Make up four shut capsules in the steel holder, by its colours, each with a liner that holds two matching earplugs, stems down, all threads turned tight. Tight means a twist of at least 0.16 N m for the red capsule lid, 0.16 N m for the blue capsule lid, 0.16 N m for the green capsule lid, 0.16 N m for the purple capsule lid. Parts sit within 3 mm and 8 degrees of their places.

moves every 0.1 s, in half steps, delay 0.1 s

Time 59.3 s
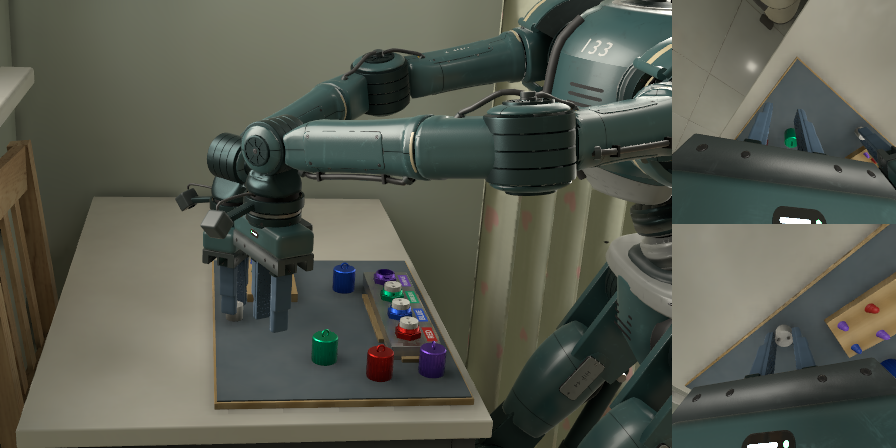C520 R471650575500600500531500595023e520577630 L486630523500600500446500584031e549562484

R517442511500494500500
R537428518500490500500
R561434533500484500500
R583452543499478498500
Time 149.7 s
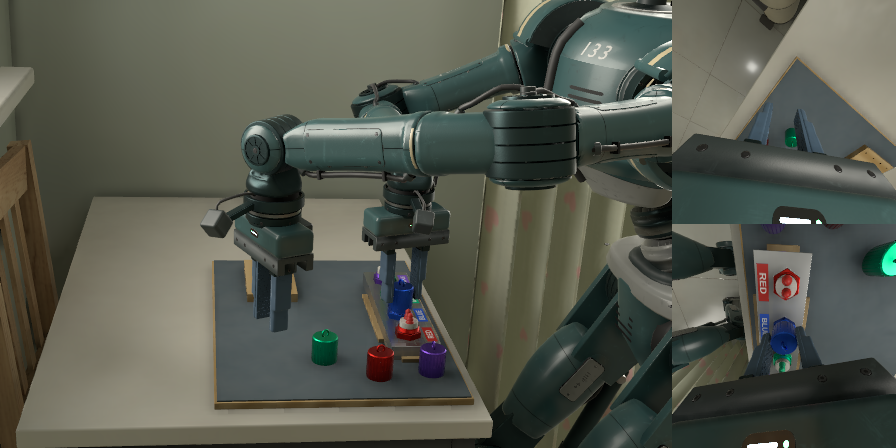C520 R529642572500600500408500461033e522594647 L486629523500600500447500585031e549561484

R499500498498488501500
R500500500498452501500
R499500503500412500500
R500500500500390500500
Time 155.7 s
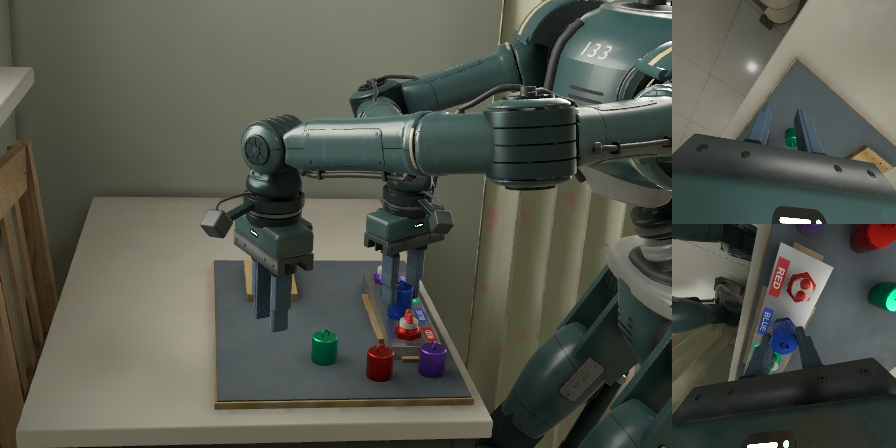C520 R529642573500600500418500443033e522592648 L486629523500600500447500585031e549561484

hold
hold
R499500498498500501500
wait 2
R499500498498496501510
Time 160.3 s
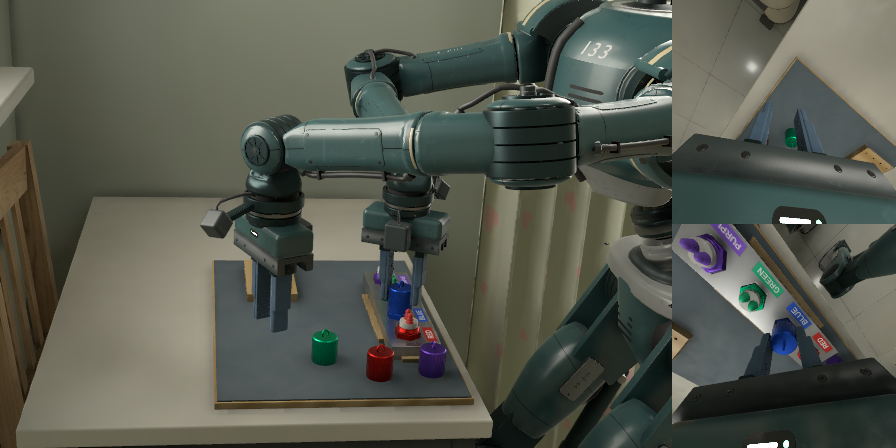C520 R528643572500600500591500459033e518581648 L486629523500600500447500585031e549561484

R500500500
hold
hold
R500500500502520499500
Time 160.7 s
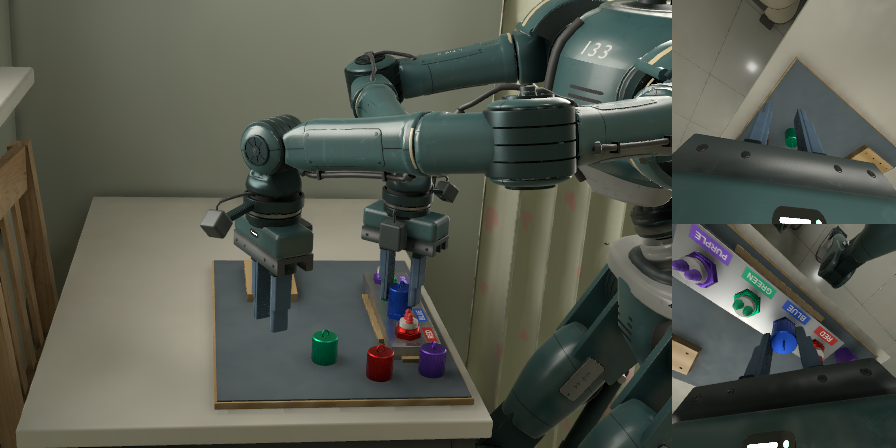C520 R528643572500600499585500447033e519582648 L486630523500600500447500585031e549561484

R500500500502538499500
R500500500500542500500
R500500500501534502500
R500500500501522502500
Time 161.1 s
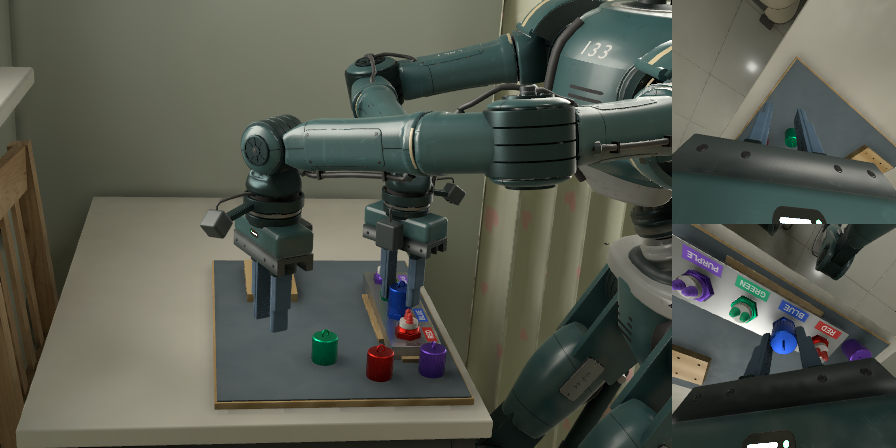C520 R528643572500600500573500432033e519583647 L486630523500600500447500585031e549561484

hold
hold
R500500500500502500510
R500500500500502500508
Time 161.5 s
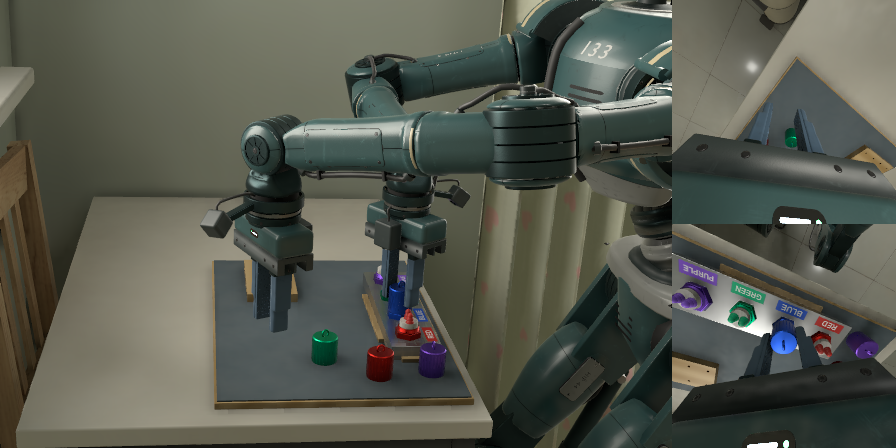C520 R528643572500600500567500426033e519583647 L486629523500600500447500585031e549561484

hold
hold
R500498500
R500484500
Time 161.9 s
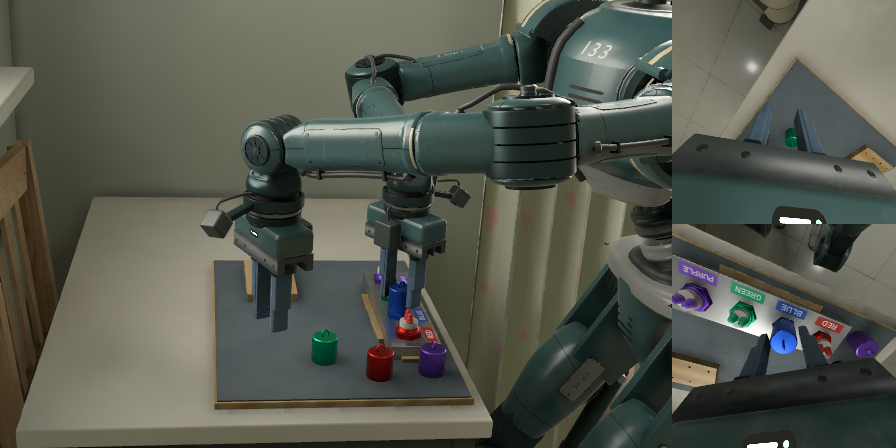C520 R528643572500600500566500425041e519583647 L486629523500600500447500585031e549561484

R500468500
R500448500
R497438504500496500540 L501500502500498500500
R485452515500482500540 L507504508500488500500
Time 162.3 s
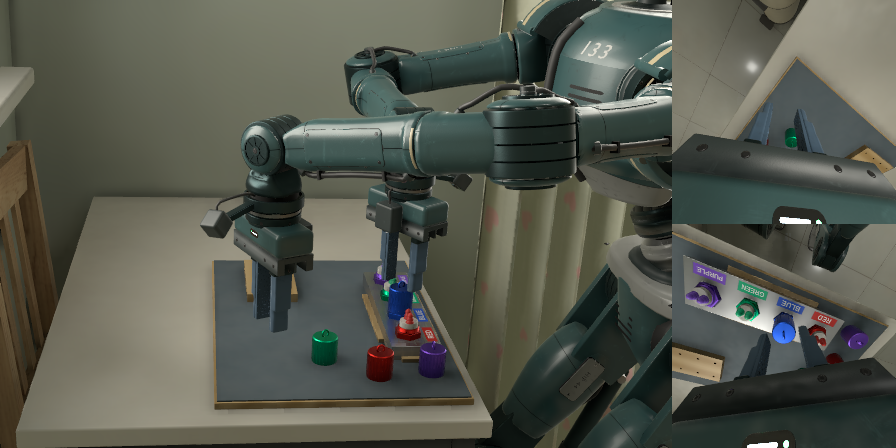C520 R528635572500600500567500425041e518580647 L486629523500600500447500585031e549561484

R470474528500466500540 L512508518500474500515
R450490546500446500540 L524516535500448500500
R435498561499428498540 L535522551500424500500
R423500572499416498539 L545528562500408500500
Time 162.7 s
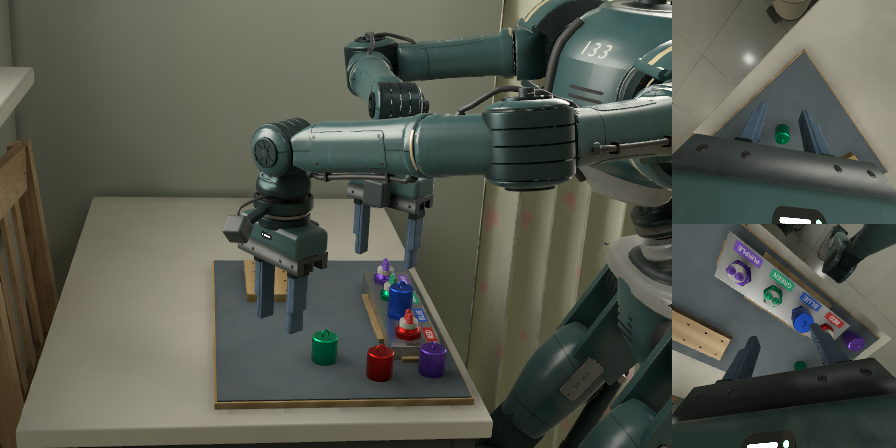C520 R519630581500600500589500454080e518575657 L491633529500600500421500562046e549561485

R421500576500410500500 L547528565500400500500
R419500576500408500500 L546528564500402500500e488502516
R420500574500410500500 L541526558502412499500
R420500574500410500500e513486545 L530518543502434499500
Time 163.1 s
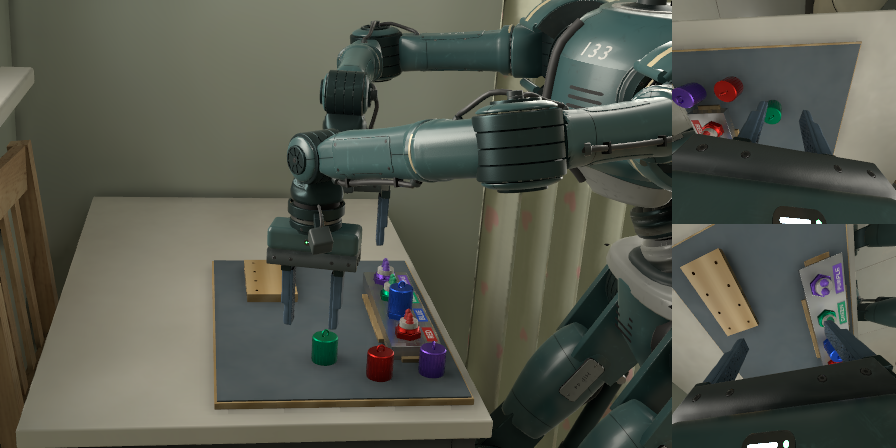C520 R502630597500600500599500517110e521573671 L500638542500600500400500499046e546563488

R420498574500410500500e513482541 L519512526500458500500
R420500574500410500500 L509506513500480500500
R420502574501410502500
R424500569499414503500
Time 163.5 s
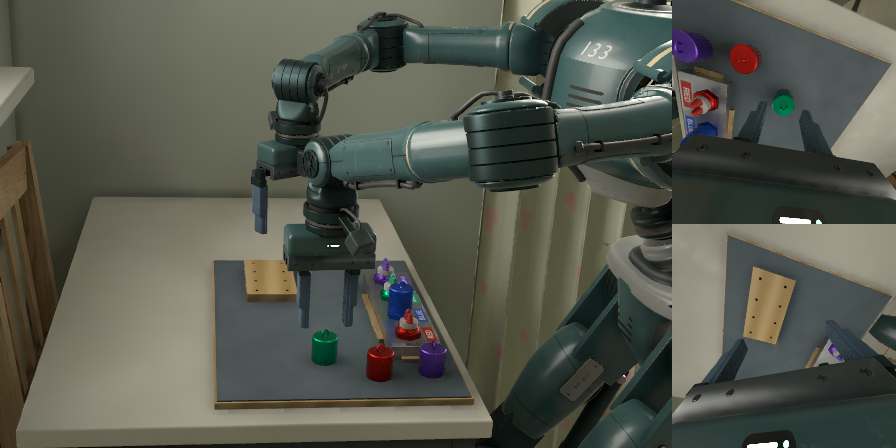C520 R487630611501600500575499567110e523571677 L503640546500600500402500480046e545563489

R433500564500424500500
R451500548500444500500
R468500529500464500500
R486500512501482502500
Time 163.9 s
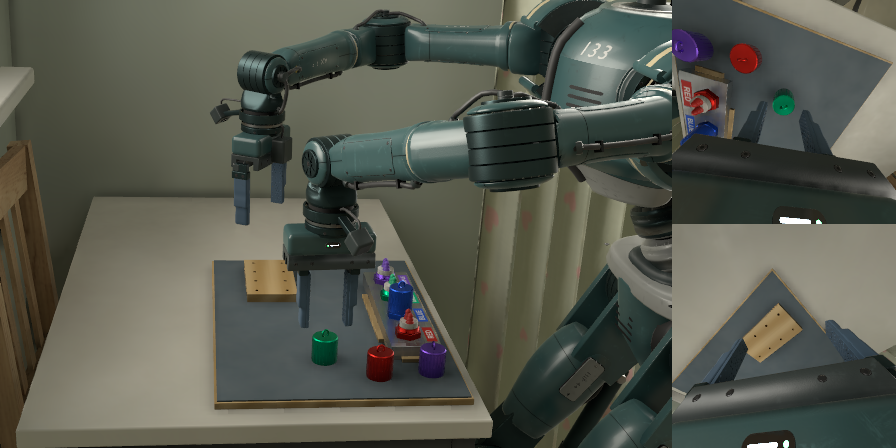C520 R475630622501600500535500594110e524570680 L502640546500600500402500480046e545563489

R495500503
R500500500
R500500500500500500500
hold
hold
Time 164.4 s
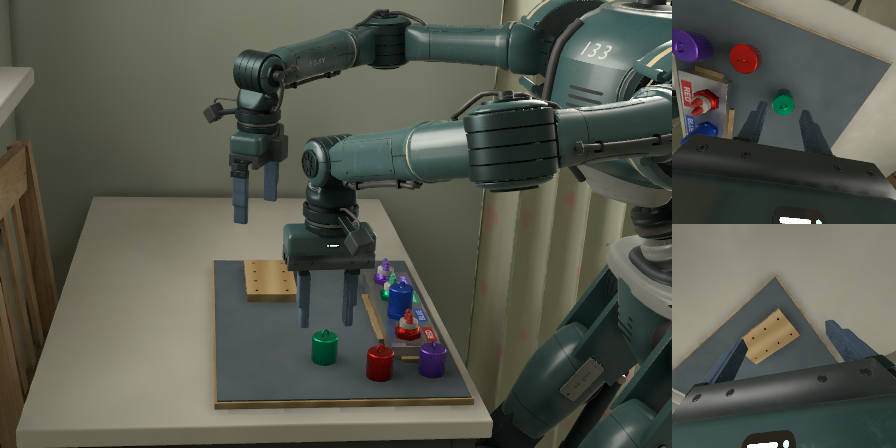C520 R474630623500600500531500595110e524570680 L502640546500600500402500480046e545563489

L500504500
L500510500
L500520500
L500528500
L500532500
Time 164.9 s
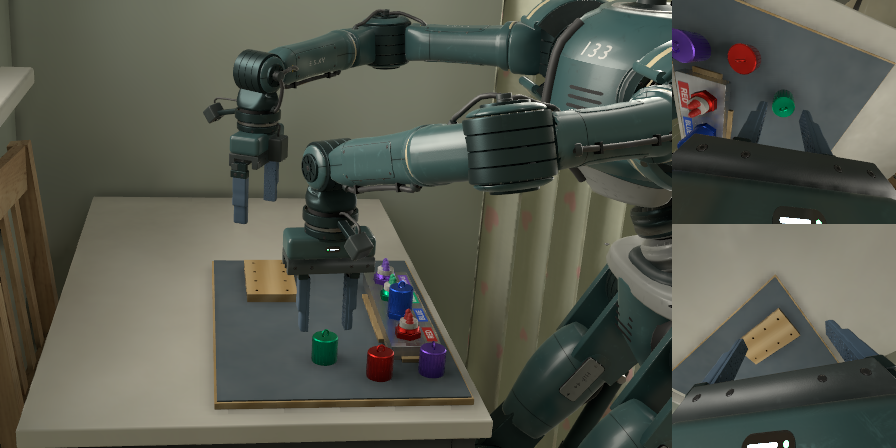C520 R474630623500600500531500595110e524570680 L502643546500600500402500480046e545565489

L500530500
L502522499
L502514499
L500508500
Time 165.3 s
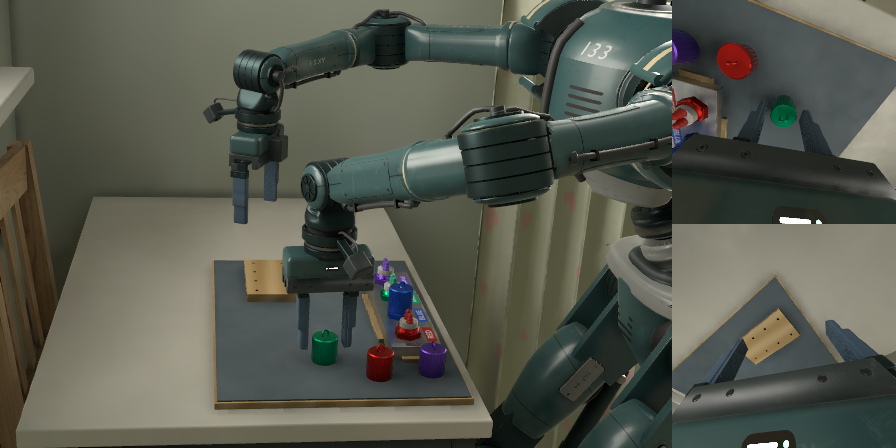C520 R474630623500600500531500595110e524570680 L503648546500600500402500480046e545567490

hold
hold
L500498500500500500470
hold
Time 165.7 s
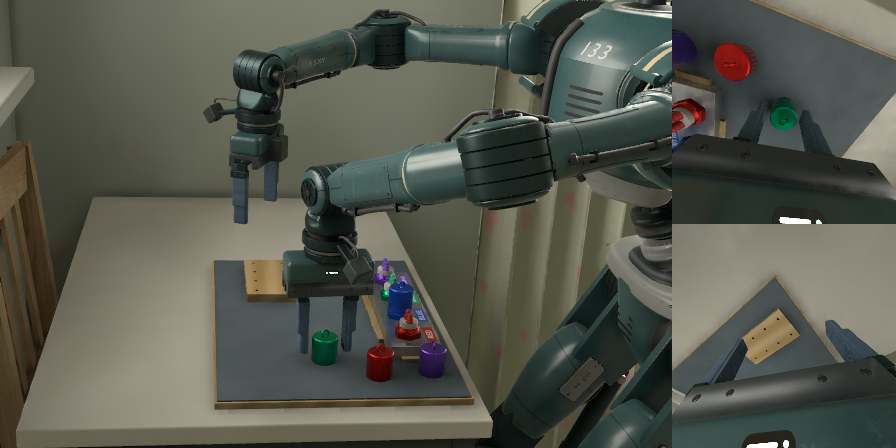C520 R474630623500600500531500595110e524570680 L503649546500600500402500480046e545568490

hold
hold
hold
hold
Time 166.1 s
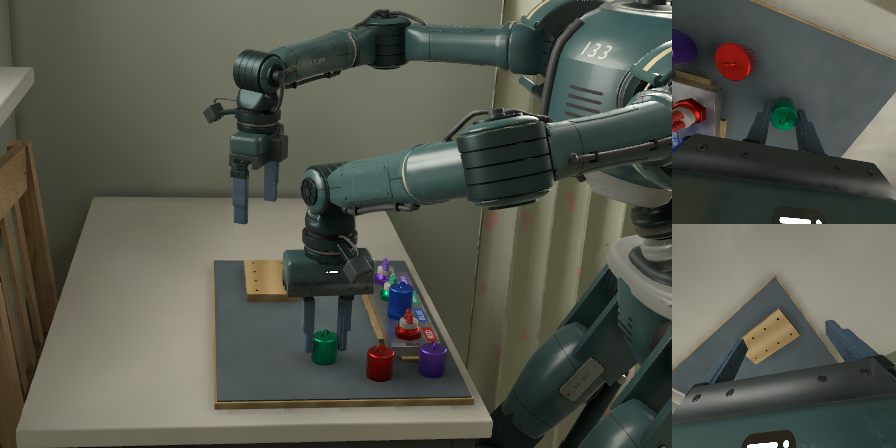C520 R474630623500600500531500595110e524570680 L503649546500600500402500480033e545568490

L501486502500498500500
L504468507
L512440521501492502500
L520422537500486500500
L530414554500480500500
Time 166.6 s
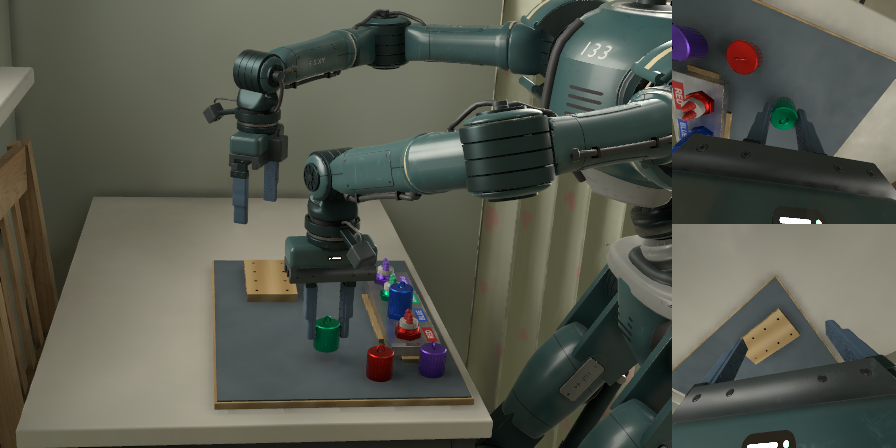C520 R474630623500600500531500595110e524570680 L504640549499600501403499476033e545562490

L537420567499478498500
L542442573499476498500
L543468574500474500500
L542488573500472500500e476486547
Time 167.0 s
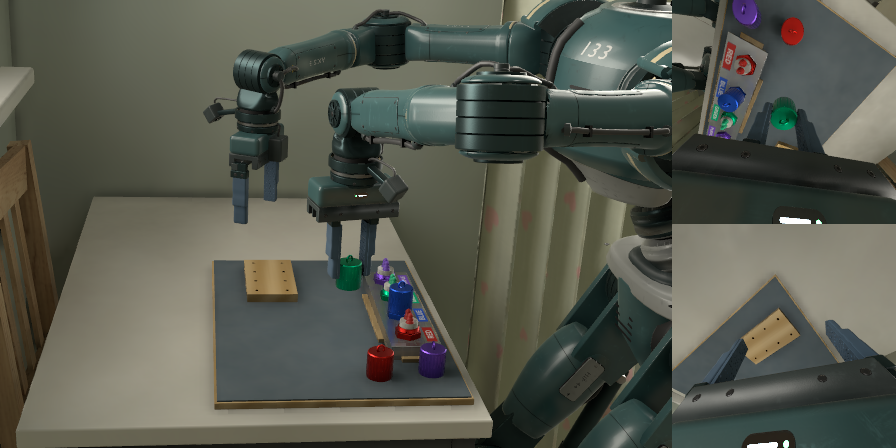C520 R474630624500600500531500595110e524570680 L512626562500600500408500460033e541556497

L541496575502474499500e476488552
R500500500 L541504575502474499500
L541514571500474500500
L537528564500476500500
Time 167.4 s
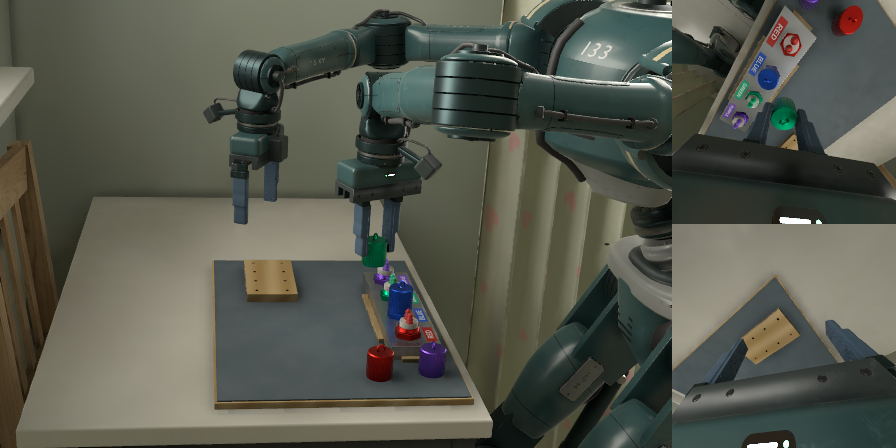C520 R474630623500600500531500595110e524570680 L521626578500600500418500443033e536555508

L531538556500480500500
L521536539502486499500
L512526521
L504514507
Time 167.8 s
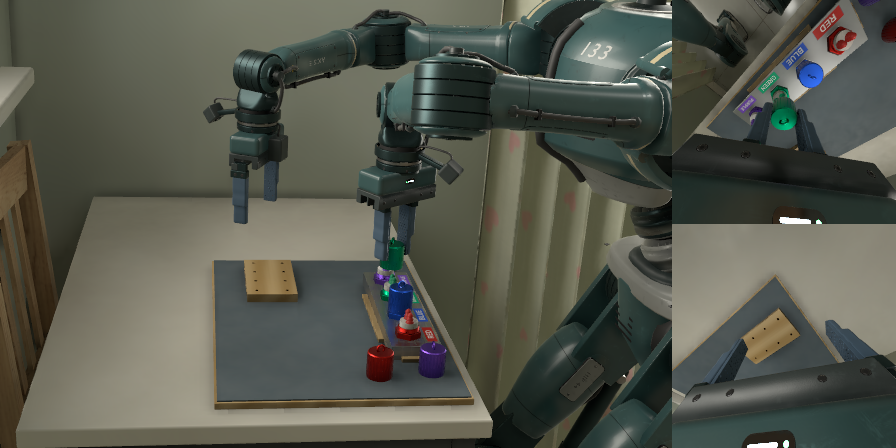C520 R474630624500600500531500595110e524570680 L526633588500600500425500433033e533559516

L501504502
hold
hold
hold
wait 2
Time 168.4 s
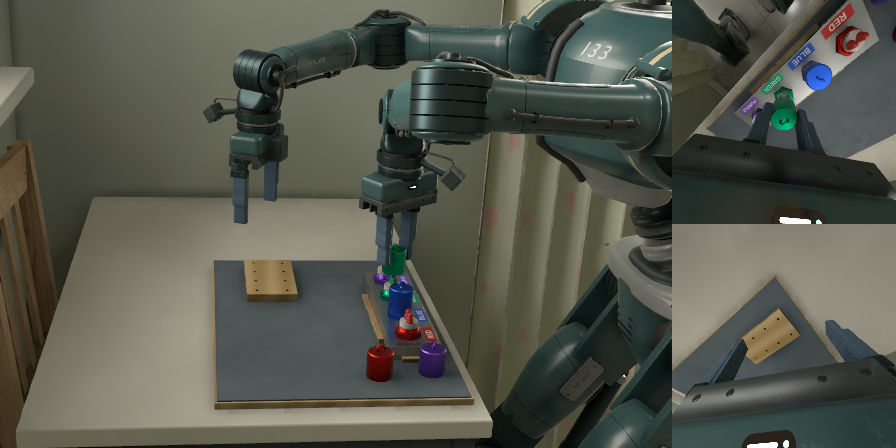C520 R474630623500600500531500595110e524570680 L526634588500600500425500433033e533559516

L500502500
L500506500
L500510500
L500512500
L502512499
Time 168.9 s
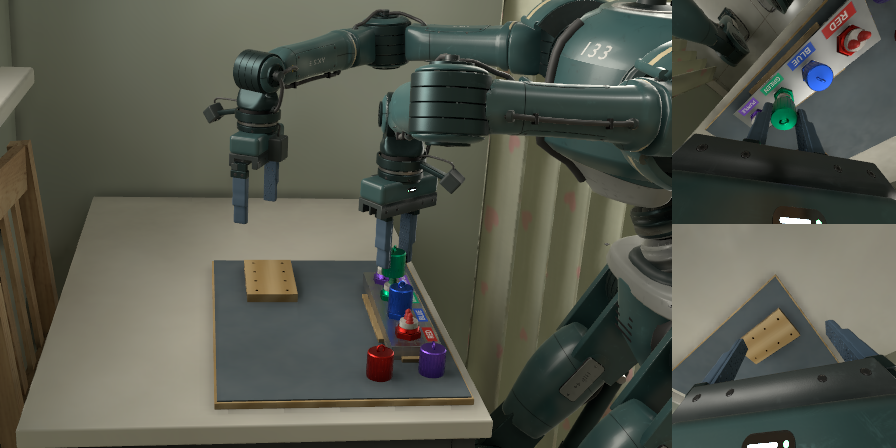C520 R474630623500600500531500595110e524570680 L526635588500600500425500433033e533560517

L502512499
L500512500
L500512500
L500512500
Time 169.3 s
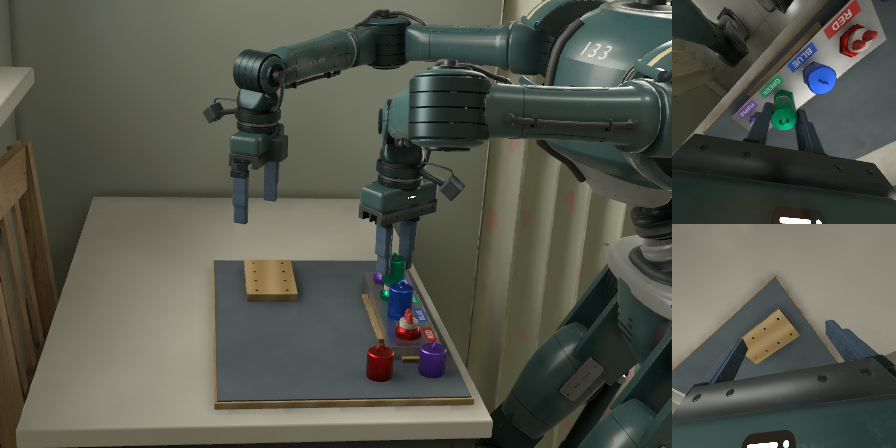C520 R474630623500600500531500595110e524570680 L526638588500600500425500433033e533561517

L500510500
L500510500
L500508500
L500508500
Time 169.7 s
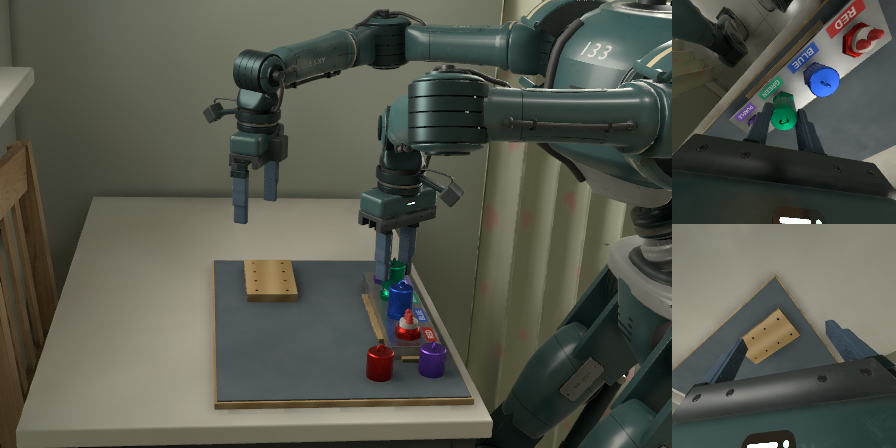C520 R474630623500600500531500595110e524570680 L527640588500600500425500433033e533563517

L500506500
L500504500
L500502500
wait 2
L500502500500520500500
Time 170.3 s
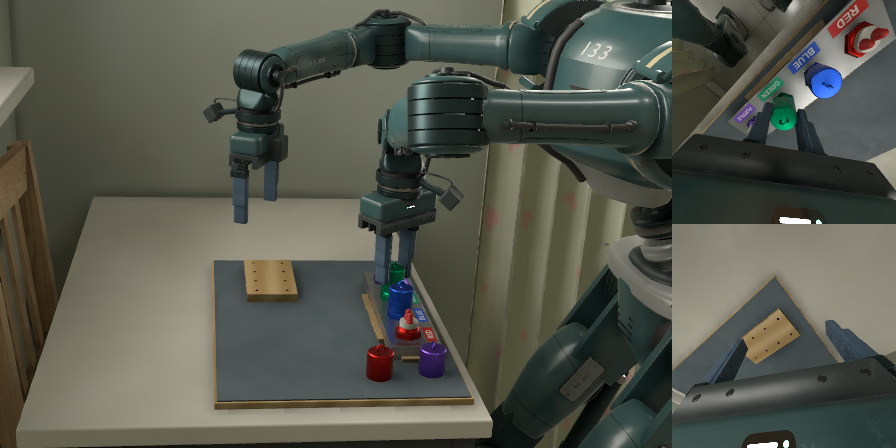C520 R474630623500600500531500595110e524570680 L527641588500600500425500433033e533563517

L500502500500556500500
L500502500500584500500
L500502500500596500500
L500502500500598500500
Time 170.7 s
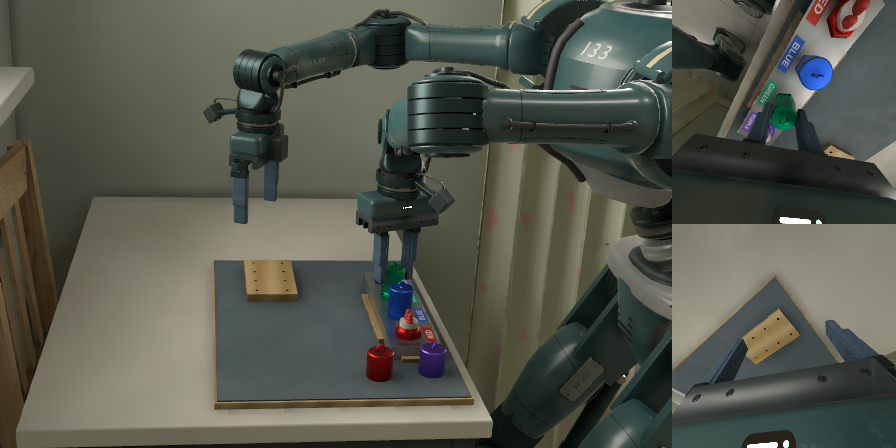C520 R474630623500600500531500595110e524570680 L526641588500600500405500470033e533563517

L500502500500596500500
L500500500500596500500
L500502500500598500500
L500502500500598500500
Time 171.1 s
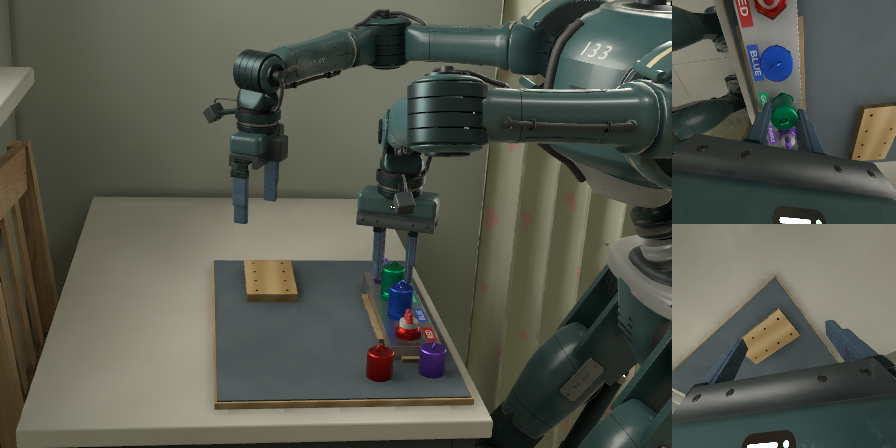C520 R474630623500600500531500595110e524570680 L526641588499600500408500538033e533563518

L500502500500596500500
L500502500500596500500
L500502500500596500500
L500502500500596500500
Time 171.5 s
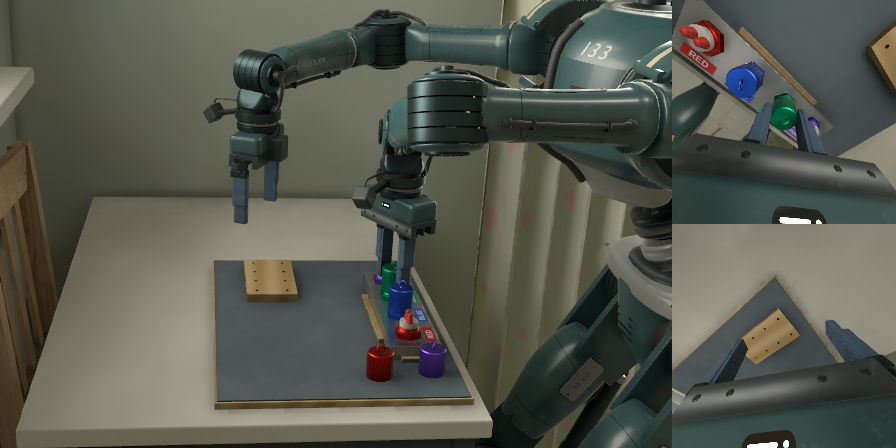C520 R474630623500600500531500595110e524570680 L526641588499600500454500589033e533563517

L500502500500596500500
L500502500500598500500
L500502500500598500500
L500502500500596500500
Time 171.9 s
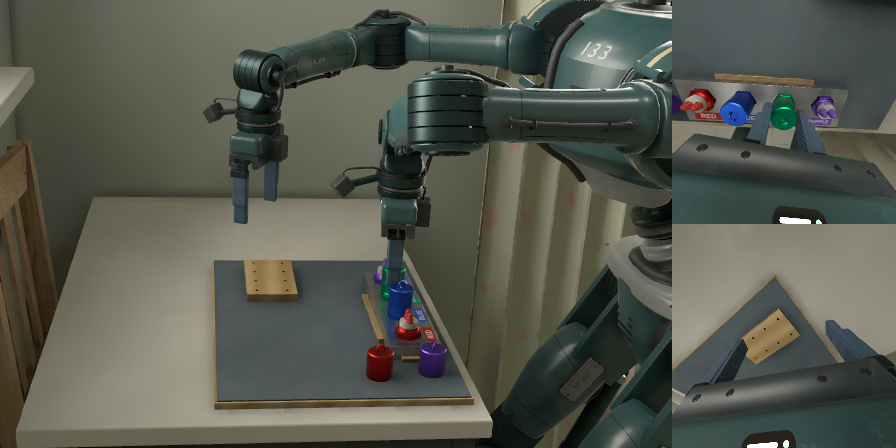C520 R474630623500600500531500595110e524570680 L526641588499600500513500599033e533563517

L500502500500596500500
L500502500500596500500
L500502500500598500500
L500500500500594500500
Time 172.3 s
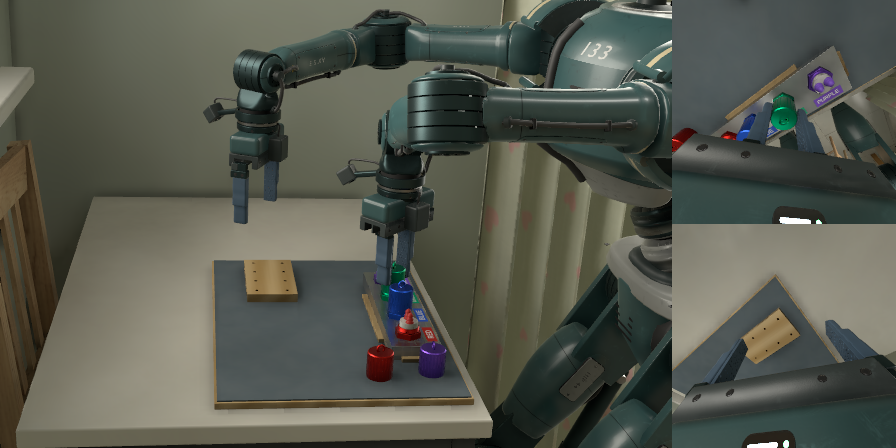C520 R474630623500600500531500595110e524570680 L526641588500600500573500568033e533563517

L500500500500566500500
hold
hold
hold
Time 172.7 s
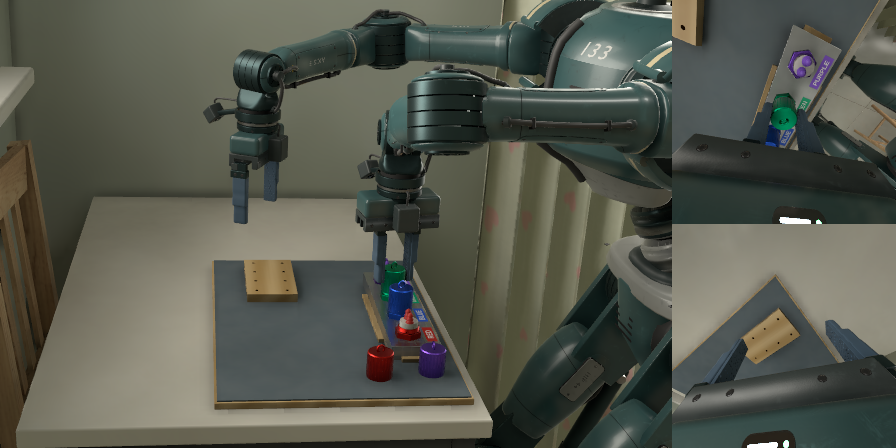C520 R474630623500600500531500595110e524570680 L526641588500600500596500529033e533563518

L500500500500498500510
L500500500500490500508
L500500500500452500500
L500500500500412500500
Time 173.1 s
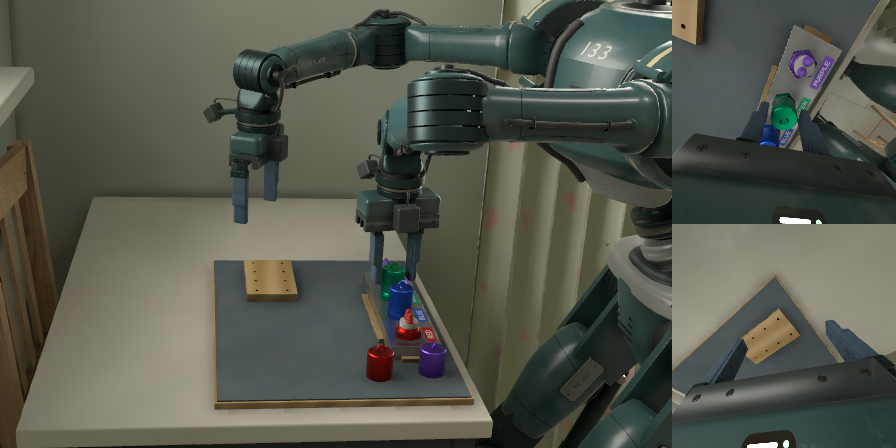C520 R474630623500600500531500595110e524570680 L526641588500600500595500531041e533563518

L500500500500390500500
L500500500500386500500e500498500
L499502498500386500500
L500500500500386500500
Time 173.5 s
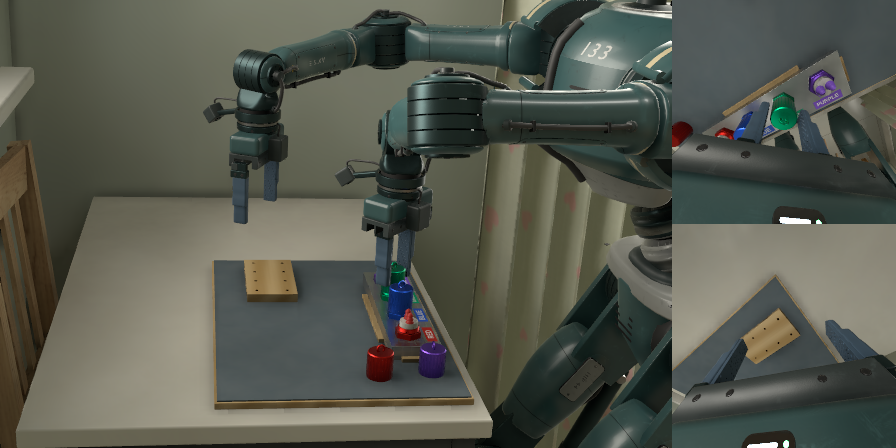C520 R474630623500600500531500595110e524570680 L526641588500600500543500590041e533563517

L500500500499386498500
L500500500499386498500
L500500500500386500500
L500500500500386500500e500502496
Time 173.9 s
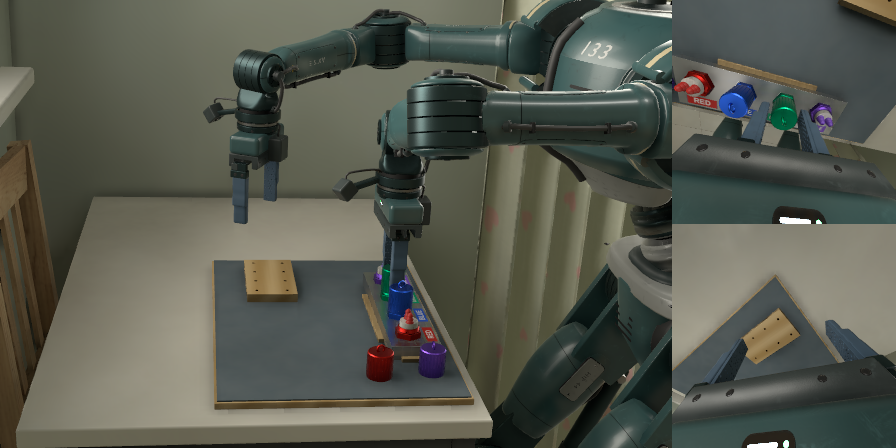C520 R474630623500600500531500595110e524570680 L526641588500600500464500593041e533564517

L500500500500386500500
L500500500500386500500
L500500500500386500500
L500500500500386500500e500502500
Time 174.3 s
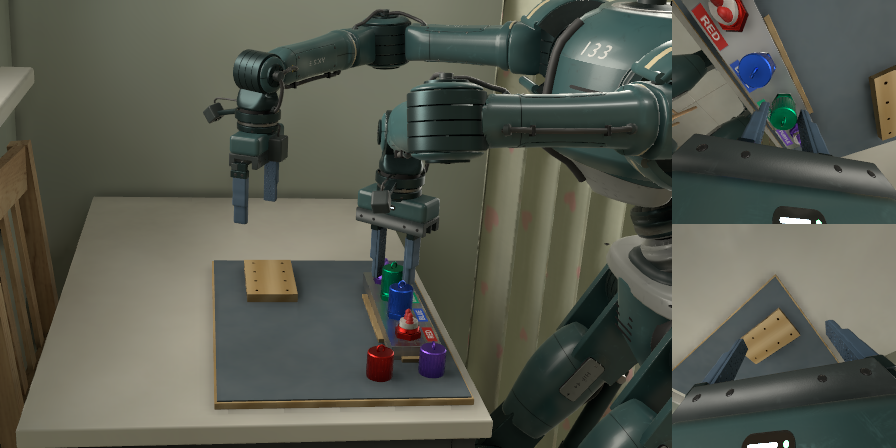C520 R474630623500600500531500595110e524570680 L526641588500600500411500546041e533565517

L500500500500386500500
L500500500500384500500
L500500500500384500500
L500500500500386500500
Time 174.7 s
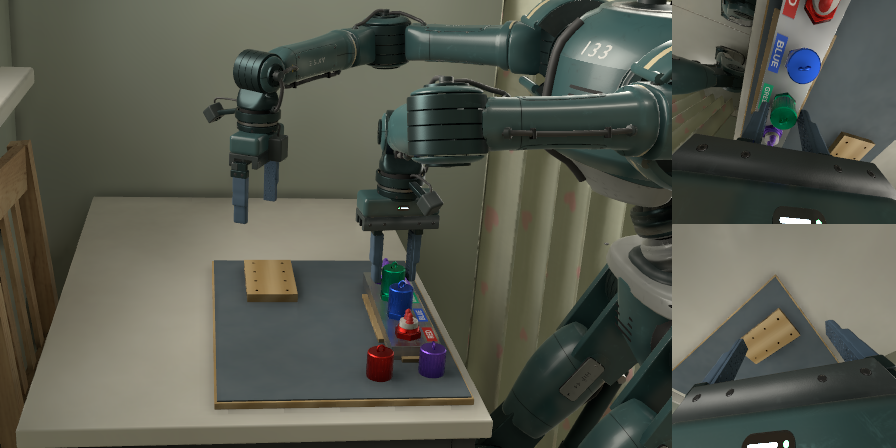C520 R474630623500600500531500595110e524570680 L526641588500600500406500467041e533566517

L500500500500386500500e500502500
L500500500500386500500
L501500502500386500500
L500500500500386500500
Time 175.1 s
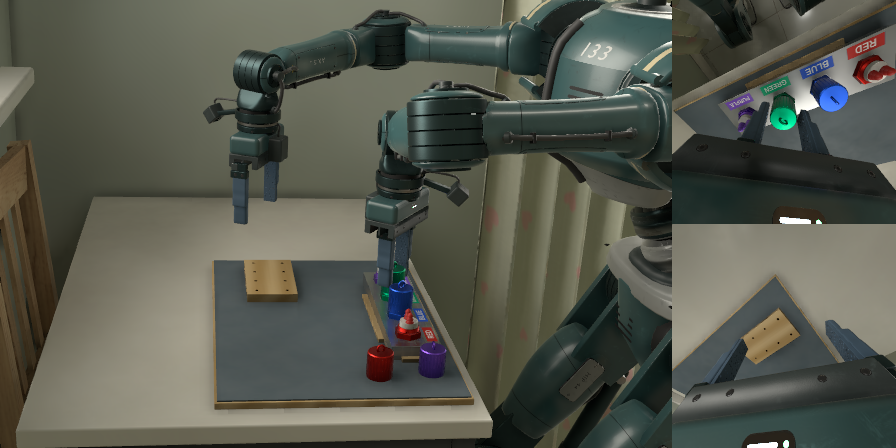C520 R474630623500600500531500595110e524570680 L526641588500600500469500405041e533567516

L500500500500384500500
L500500500500386500500
L500500500500386500500e501504497
L500500500500386500500
